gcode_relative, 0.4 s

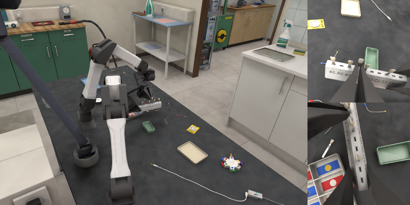R 317 158 85, 52 -1 -85, -3 -100 -1, 27. L 393 162 125, -2 -83 -56, -100 1 3, 4. Camera -62 -728 727, 40 75 -53, 89 -45 3

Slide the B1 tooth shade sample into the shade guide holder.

T1 G91 G1 X0.0 Y0.0 Z0.0 A0.0 B0.0 C0.0 S21.8
T2 G91 G1 X0.1 Y-0.3 Z-3.4 A-0.2 B-0.3 C0.1 S3.5
